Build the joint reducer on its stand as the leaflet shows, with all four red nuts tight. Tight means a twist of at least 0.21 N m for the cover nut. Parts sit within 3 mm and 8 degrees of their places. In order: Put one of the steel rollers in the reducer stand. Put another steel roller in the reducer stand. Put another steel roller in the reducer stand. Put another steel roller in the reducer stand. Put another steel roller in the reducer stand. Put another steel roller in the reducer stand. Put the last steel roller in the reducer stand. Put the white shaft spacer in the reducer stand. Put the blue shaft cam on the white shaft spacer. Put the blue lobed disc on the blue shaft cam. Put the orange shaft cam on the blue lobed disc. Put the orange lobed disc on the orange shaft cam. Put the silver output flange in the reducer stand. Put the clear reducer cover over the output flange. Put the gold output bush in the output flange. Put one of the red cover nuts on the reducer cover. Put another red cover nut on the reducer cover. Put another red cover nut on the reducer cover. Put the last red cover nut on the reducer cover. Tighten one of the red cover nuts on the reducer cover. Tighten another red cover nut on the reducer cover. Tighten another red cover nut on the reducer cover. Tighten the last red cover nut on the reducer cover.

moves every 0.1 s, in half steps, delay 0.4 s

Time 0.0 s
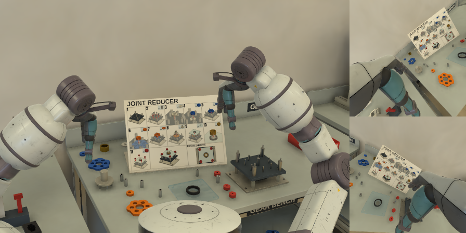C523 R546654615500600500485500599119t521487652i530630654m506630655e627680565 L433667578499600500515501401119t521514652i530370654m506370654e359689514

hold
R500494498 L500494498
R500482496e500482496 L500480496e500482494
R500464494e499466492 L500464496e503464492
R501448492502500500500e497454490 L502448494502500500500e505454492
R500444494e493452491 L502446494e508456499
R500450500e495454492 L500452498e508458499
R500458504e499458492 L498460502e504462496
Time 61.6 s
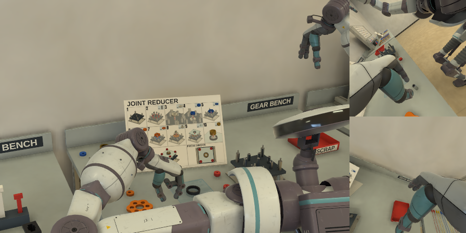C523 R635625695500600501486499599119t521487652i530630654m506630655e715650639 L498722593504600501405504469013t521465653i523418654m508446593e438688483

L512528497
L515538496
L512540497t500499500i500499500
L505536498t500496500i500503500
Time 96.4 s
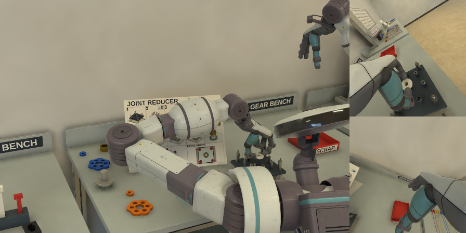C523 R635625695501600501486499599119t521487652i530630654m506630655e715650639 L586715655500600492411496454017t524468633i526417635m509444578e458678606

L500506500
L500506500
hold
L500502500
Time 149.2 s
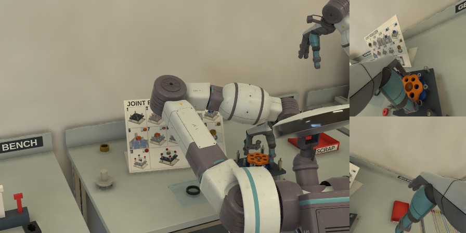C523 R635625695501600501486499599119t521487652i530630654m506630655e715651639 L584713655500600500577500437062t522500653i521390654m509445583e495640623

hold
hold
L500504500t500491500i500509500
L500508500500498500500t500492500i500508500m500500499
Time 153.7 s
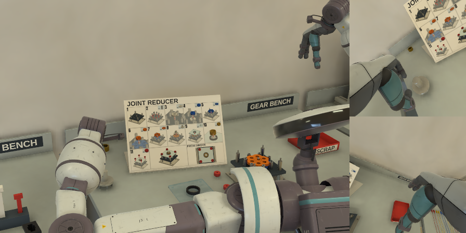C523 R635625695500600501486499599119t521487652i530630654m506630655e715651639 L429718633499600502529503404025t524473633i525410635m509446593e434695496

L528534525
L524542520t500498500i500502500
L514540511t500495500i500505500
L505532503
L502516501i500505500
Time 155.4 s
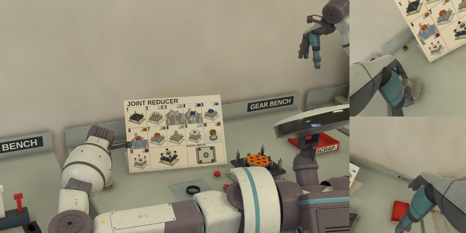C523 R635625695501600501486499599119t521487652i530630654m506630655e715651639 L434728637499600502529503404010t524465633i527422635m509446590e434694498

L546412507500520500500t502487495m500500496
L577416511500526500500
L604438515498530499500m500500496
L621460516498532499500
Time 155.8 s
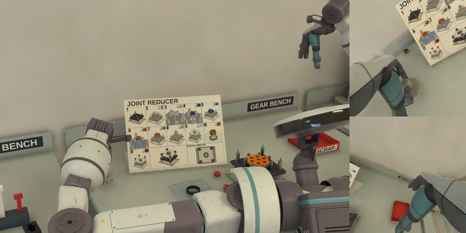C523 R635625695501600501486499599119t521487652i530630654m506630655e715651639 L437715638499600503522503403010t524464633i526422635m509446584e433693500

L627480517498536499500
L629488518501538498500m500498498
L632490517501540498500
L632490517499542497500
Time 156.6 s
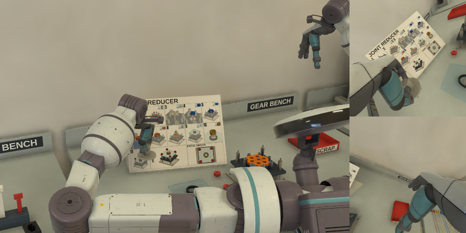C523 R635625695501600501486499599119t521487652i530630654m506630655e715651639 L485701643500600502473502404011t524464633i526422635m509444579e430686519

L639490516500546500500
L632492517498544499500e517464604
L631490519499542497500e522462606
L629490518499542497500e529464610
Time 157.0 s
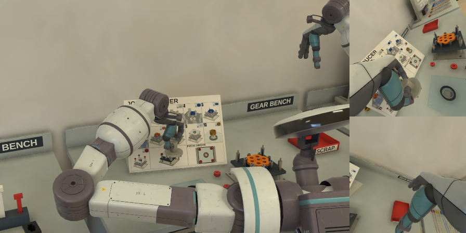C523 R635625695501600501486499599119t521487652i530630654m506630655e715650639 L509699647500600503448502415011t524464633i526422635m509444579e430680537

L630492516501540498500e534470610
L632490517501538498500e541472613
L632490517501536498500e552468617
L631490519499536497500e558470615
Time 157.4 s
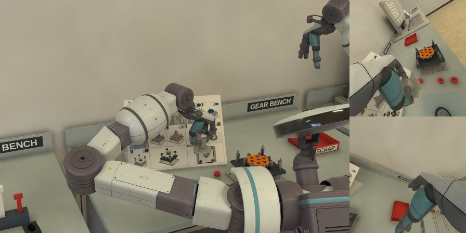C523 R635625695501600501486499599119t521487652i530630654m506630655e715650639 L539697650500600501422501437011t524464633i526422635m509444579e435672559

L628498515499532497500e564478611
L624506515501528498500e570486607
L603522512501524498500e558498586
L577536511501518498500e543510563
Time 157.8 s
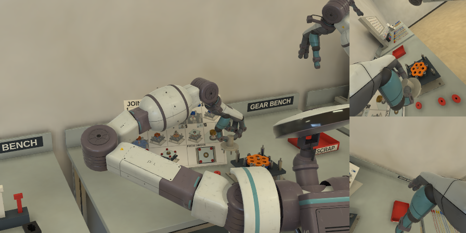C523 R635625695501600501486499599119t521487652i530630654m506630655e715650639 L566695654501600501409501460011t524464633i526422635m509444579e445665583

L542540505501510498500e525516536
L515534501e509512513
L500520500
L498510499
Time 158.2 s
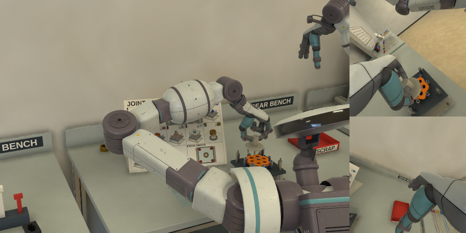C523 R636625695500600501486499599119t521487652i530630654m506630655e715650639 L584700656501600501404501474011t524464633i526422635m509444579e458664601

L499502502
L500502500
hold
hold
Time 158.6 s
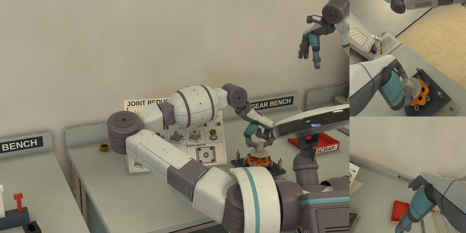C523 R635625695501600501486499599119t521487652i530630654m506630655e715650639 L586705656502600501403502475011t524464633i526422635m509444579e459666603

hold
L499500497500498500500
L498502495500496500500
L497504496
L498504499
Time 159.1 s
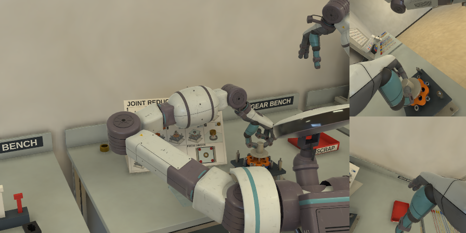C523 R635625695500600501486499599119t521487652i530630654m506630655e715650639 L586705656502600501403502475011t524464633i526422635m509444579e458666603

L500504500
L502504501
L500504500
L500506500
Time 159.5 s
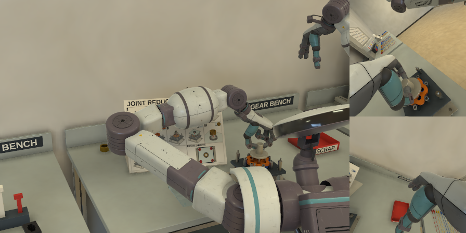C523 R635625695500600501486499599119t521487652i530630654m506630655e715650639 L586706655502600501404502473011t524464633i526422635m509444579e458666602

L500506500
L500508500
L500506500
L500506500
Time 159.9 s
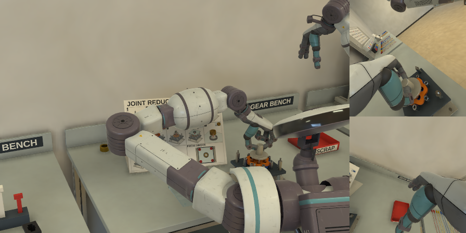C523 R635625695500600501486499599119t521487652i530630654m506630655e715650639 L586707656502600501404502473011t524464633i526422635m509444579e458667602

L500506500
hold
L501502498
L501502498
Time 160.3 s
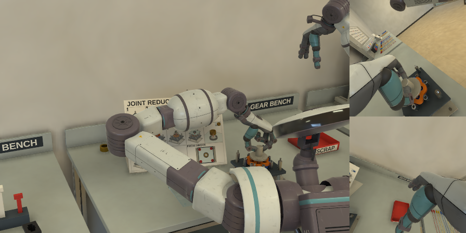C523 R635625695500600501486499599119t521487652i530630654m506630655e715650639 L586708656502600501404502473011t524464633i526422635m509444579e458668603

L500502500
hold
hold
hold
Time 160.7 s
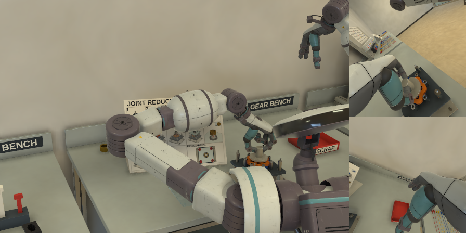C523 R635625695500600501486499599119t521487652i530630654m506630655e715650639 L586709655502600501404502473011t524464633i526422635m509444579e458668603

L500502500501500498500t501490496i502512495
L500508500t501493497i502508496
L500506500501498498500t500498499i500503499
L500502500t500501500i500499500
L500498500
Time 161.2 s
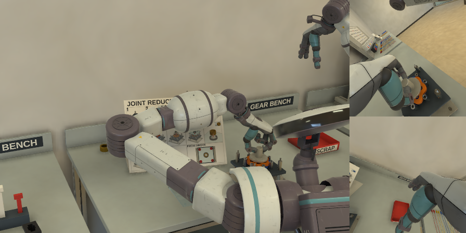C523 R635625695500600501486499599119t521487652i530630654m506630655e715650639 L586710656502600501404503473011t524464633i526422635m509444579e457669602

L500498500t500501500
L500494500t500501500i500499500
L500490500500502500500t500503500i499497499
L498476499t500507500i499492499m500501504e502484496
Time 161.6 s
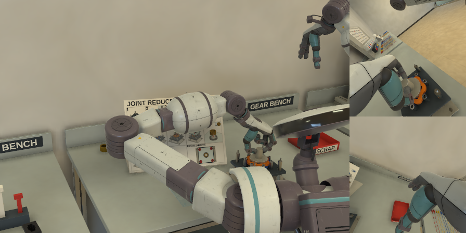C523 R635625695500600501486499599119t521487652i530630654m506630655e715650639 L586711656503600502404504472013t524465633i526420636m509444579e457669602

L495462497t500502500i500497500m500501507
L473454491t500502500i500497500m500502509
L446456483t500504500i499496500m500501509
L414478472t500508503i499492501e451512432
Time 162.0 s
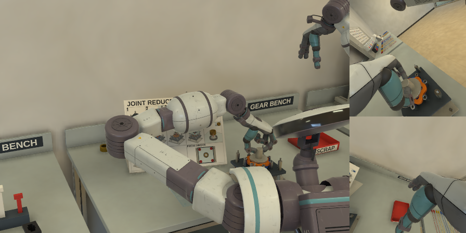C523 R635625695501600501486499599119t521487652i530630654m506630655e715650639 L586708656503600502404504473018t524469633i526416635m509444579e457668602

L395500465500502500500t499507504i498493503m500499504e439520410
L385520462499502502500t500503502e437532401
L385528462497502501500t500501500e444536400
L387532463496502503500m500500501e448538397
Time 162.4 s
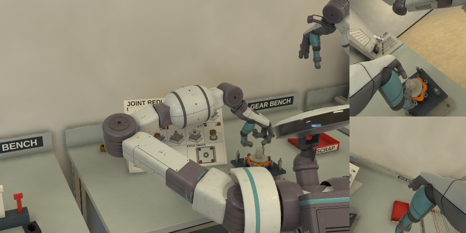C523 R635625695500600501486499599119t521487652i530630654m506630655e715650639 L576700652503600502404504473026t524475634i525410636m509446591e451667593

L386530465e457534397
L387532463498504504500e463534398
L387534463e471530399
L391540463e477528400
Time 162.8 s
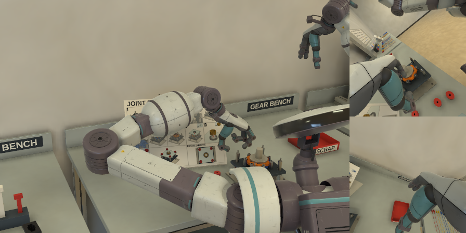C523 R635625695500600501486499599119t521487652i530630654m506630655e715650639 L552705645503600502403503475032t524478636i524406638m509446592e439675572

L397552466496502503500e480526404
L416562472
L438570481
L467566491
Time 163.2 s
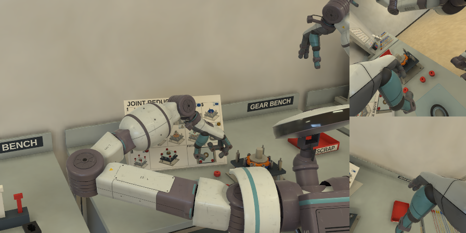C523 R635625695500600501486499599119t521487652i530630654m506630655e715650639 L530712637502600502403503476032t524478636i524406638m509446593e432681550

L487554496
L498530499
L500512500
hold
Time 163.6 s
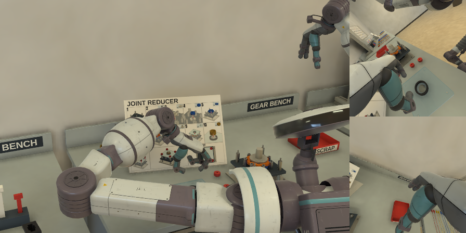C523 R635625695500600501486499599119t521487652i530630654m506630655e715650639 L517724633502600500403502477032t524478636i524406638m509446593e430686537

hold
hold
L510508489500502500500
L519520480
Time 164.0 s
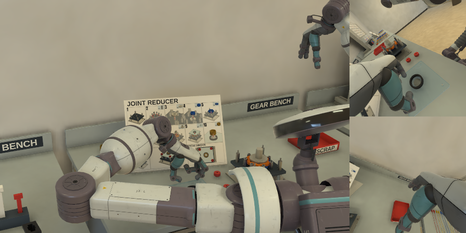C523 R635625695500600501486499599119t521487652i530630654m506630655e715650639 L516729632501600500403501477032t524478636i524406638m509446593e430687536

L523532476
L519538478
L511536487
L504528495
L500514500
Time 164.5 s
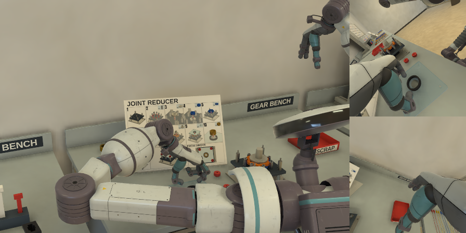C523 R635625695500600501486499599119t521487652i530630654m506630655e715650639 L519733629501600500402501478032t524478636i524406638m509446593e430687535

L498508499
Li500499500
Lt500500501
Lt500498498i500501498
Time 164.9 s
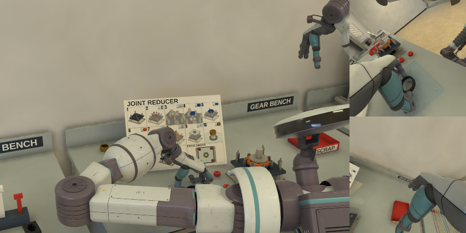C523 R635625695500600501486499599119t521487652i530630654m506630655e715650639 L521738627502600500402502478032t524478636i524406638m509446593e430688534

L500506500t500495498i501505498
L500504500500498500500i500501499
Lt500498500i500504500m500500499
L500502500500500500500t501494500i501507499m500500496
Lt501491499i501511498
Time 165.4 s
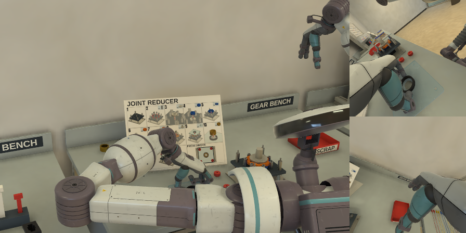C523 R635625695500600501486499599119t521487652i530630654m506630655e715650639 L520738627502600500402502478030t524476634i524407636m509446593e430688533

Lm500500496
Lt501490498m500500496
Lm500500496
Lm500500496
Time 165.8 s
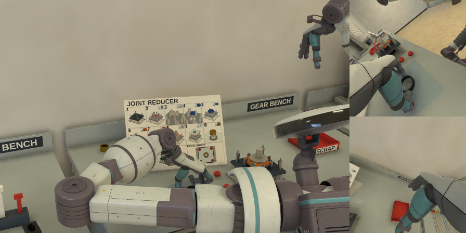C523 R635625695500600501486499599119t521487652i530630654m506630655e715650639 L521738627502600500403502477029t523476634i524408636m509446590e430688533

hold
Lm500500496
hold
L497500501m500500496
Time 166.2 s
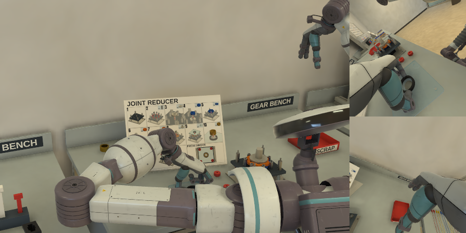C523 R635625695500600501486499599119t521487652i530630654m506630655e715650639 L521738627502600500403502477028t523475634i524408636m509445585e430688533

L497484501
L500464500m500499498
L507436503
L517414506
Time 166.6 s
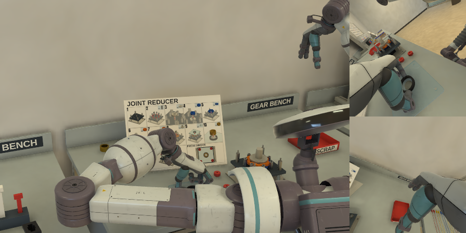C523 R635625695500600501486499599119t521487652i530630654m506630655e715650639 L520738627502600500403502477028t524475634i524408636m509445580e430688533

L539402517e504474555
L564402529e509464582
L589416541e517460608
L604432546500500500500e525462619
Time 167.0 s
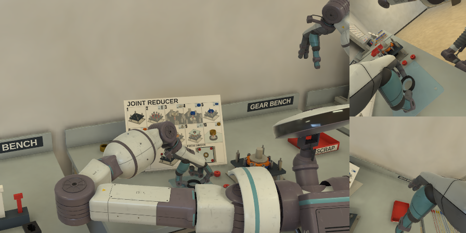C523 R635625695501600501486499599119t521487652i530630654m506630655e715650639 L522727628502600501403502477029t524475634i524408636m509445578e430687536

L612446548e536464624
L616452550501498498500e545458624
L616456550e553456621
L616456550e556458614
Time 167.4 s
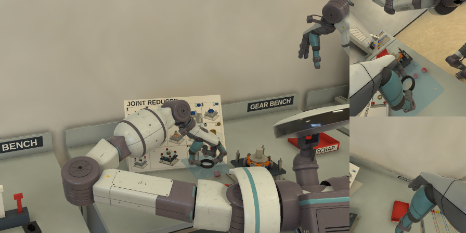C523 R635625695501600501486499599119t521487652i530630654m506630655e715650639 L538709635501600500403501477029t524475634i524408636m509444578e433679556

L618460550e564458611
L614470549503498499500e570458603
L602490543e560468582
L579514534
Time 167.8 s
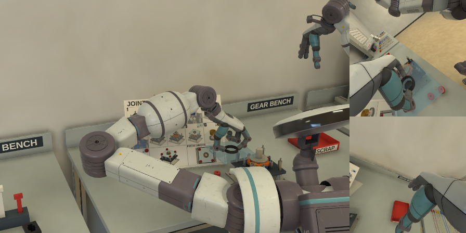C523 R635625695501600501486499599119t521487652i530630654m506630655e715650639 L562699645501600500403501476029t524475634i524408636m509444578e444670582

L545528522
L516534508
L499522502
L497510501
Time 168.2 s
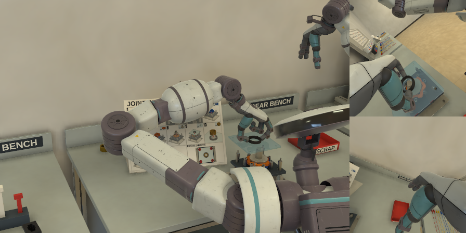C523 R636625695500600501486499599119t521487652i530630654m506630655e715650639 L583697654500600501403501476029t524475634i524408636m509444578e457663601

hold
L500502500
hold
L498502499
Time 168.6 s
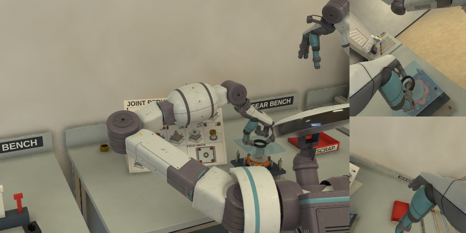C523 R635625695501600501486499599119t521487652i530630654m506630655e715650639 L585701655501600501403501475029t524475634i524408636m509444578e458665603

hold
hold
L504504502498500499500
L505508503496500500500
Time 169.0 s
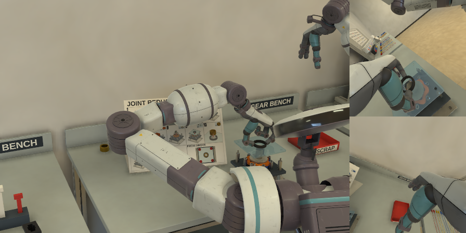C523 R635625695500600501486499599119t521487652i530630654m506630655e715650639 L585702655501600501403502476029t524475634i524408636m509444578e458666603

L504514502
L501516503
L500518500e498506499
L498518499e496506498
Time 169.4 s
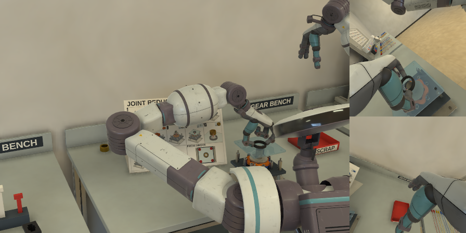C523 R635625695501600501486499599119t521487652i530630654m506630655e715650639 L586703656502600500403501476029t524475634i524408636m509444578e459666603

L498518499e496506498
L500516500e498504499
L501514498e498504499
L500508500
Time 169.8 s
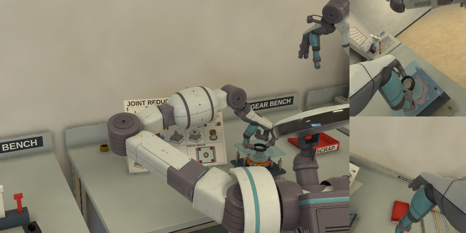C523 R635625695500600501486499599119t521487652i530630654m506630655e715651639 L585707656501600499403501475029t524475634i524408636m509444578e458668603

L500504500
L500504500
L500506500
L500506500
